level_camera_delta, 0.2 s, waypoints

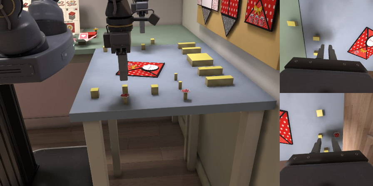R -54 239 636, 0 100 0, 1 0 -100, 35. L 2 211 1098, 0 100 0, 6 0 -100, 14. Camera 313, -2 43 90, 100 4 0

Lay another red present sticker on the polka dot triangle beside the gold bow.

R500510460500500500500 L500500500501501500500
